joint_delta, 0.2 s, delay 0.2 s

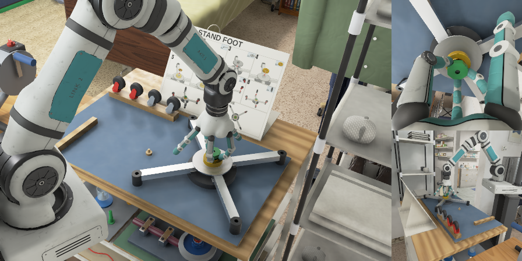R joints -5 31 108 0 41 110, 570 43 94, 0 0 -100, -26 -97 0, 36, tips 0 -26 145, 100 -33 140, 18 20 145, -13 21 145, -101 -33 139. Torso joints 696. Base. Camera -55 -645 908, 49 61 -62, 80 -60 5

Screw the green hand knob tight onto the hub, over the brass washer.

R502500498503502628485t500534475i499501501m476476479r516474481l501500501 B500500500
